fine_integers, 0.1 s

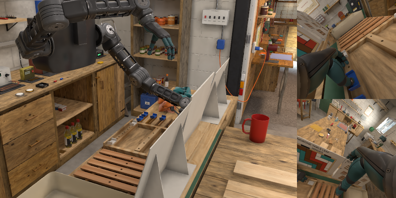R 593 10 591, 0 0 -100, 100 0 0, 96, tips 15 -12 123, 21 106 124, 4 106 125, -13 107 122. L 579 202 69, 2 -9 -100, -19 98 -9, 50, tips 18 -14 124, 24 -79 125, 6 -79 125, -10 -40 66. Base. Camera 1283 -1053 866, -54 76 -35, 81 58 2
59270,1003,59099,22210,22216,23,9600,1493,-1202,12307,2112,10563,12425,394,10632,12533,-1255,10667,12163,57949,20202,6859,-3023,31129,-1468,4970,1826,-1428,12386,2371,-7905,12524,597,-7891,12538,-987,-4009,6585,0,0,0

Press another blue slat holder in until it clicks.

59206,928,59032,22214,22217,2,9600,1492,-1200,12307,2112,10562,12425,393,10631,12533,-1256,10666,12164,57549,20051,5560,-2988,31141,-1548,4940,1488,-1447,12414,2368,-7910,12521,595,-7898,12535,-993,-4088,6507,2,-10,-1
